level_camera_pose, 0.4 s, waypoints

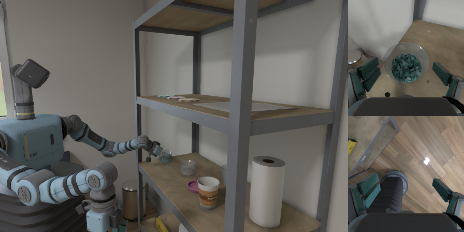R -184 476 524, 0 100 0, -32 0 -95, 120. L -59 486 1327, 51 59 62, 78 0 -63, 120. Camera 525, 0 17 99, 100 0 0
R454619381500600500468500405120 L485622582551559562578500437120

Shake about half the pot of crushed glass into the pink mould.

L487623583551559562577500437120
